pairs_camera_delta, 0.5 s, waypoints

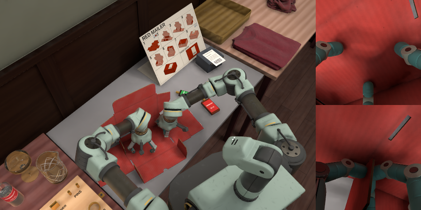R 35 119 1362, -12 43 89, -85 43 -32, 0, tips 0 -10 132, 5 5 131, -6 5 132. L -73 197 1306, 0 59 81, -84 44 -31, 80, tips 0 49 146, 42 -23 145, -40 -24 146. Base. Camera 1185, 0 -59 -81

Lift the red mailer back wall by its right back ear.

R: position x=+0 y=-1 z=+1 rotation rx=-0.1 ry=+0.0 rz=+0.0 grip=-1 thumb thumb_x=+0 thumb_y=+12 thumb_z=-7 index index_x=-13 index_y=-10 index_z=-13 middle middle_x=+14 middle_y=-10 middle_z=-13 | L: position x=-1 y=+8 z=+8 rotation rx=-0.2 ry=+0.0 rz=+0.1 grip=+7 thumb thumb_x=+0 thumb_y=+3 thumb_z=+0 index index_x=+2 index_y=-2 index_z=+1 middle middle_x=-4 middle_y=-2 middle_z=+1 | base forward=+0 left=+0 turn_left=+0.0
